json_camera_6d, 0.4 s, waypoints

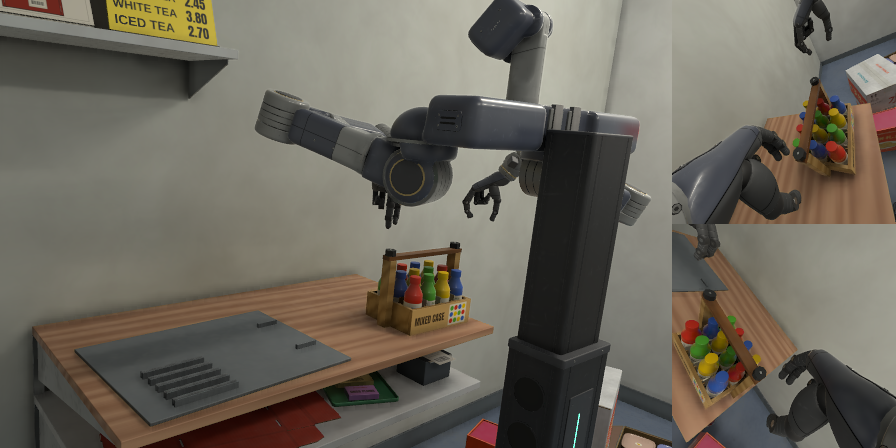R 432 -26 1691, -8 98 18, -89 -15 44, 50, tips 15 14 125, 24 80 125, 6 80 125, -10 41 66, -21 39 59. L 141 -7 1470, -7 98 19, -22 17 -96, 50, tips 15 -14 124, 24 -79 125, 6 -79 125, -10 -40 66, -21 -39 59. Base. Camera 564, 8 -98 -19
{"right": {"position": [0.432, -0.026, 1.691], "rotation": [-0.459, 0.122, -0.880, -0.885, -0.148, 0.441], "gripper": 0.050, "thumb": [0.015, 0.014, 0.125], "index": [0.024, 0.080, 0.125], "middle": [0.006, 0.080, 0.125], "ring": [-0.010, 0.041, 0.066], "little": [-0.021, 0.039, 0.059]}, "left": {"position": [0.141, -0.007, 1.470], "rotation": [0.973, 0.109, -0.203, -0.220, 0.171, -0.960], "gripper": 0.050, "thumb": [0.015, -0.014, 0.124], "index": [0.024, -0.079, 0.125], "middle": [0.006, -0.079, 0.125], "ring": [-0.010, -0.040, 0.066], "little": [-0.021, -0.039, 0.059]}, "base": [0.000, 0.000, 0.000]}

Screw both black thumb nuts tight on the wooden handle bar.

{"done": true}
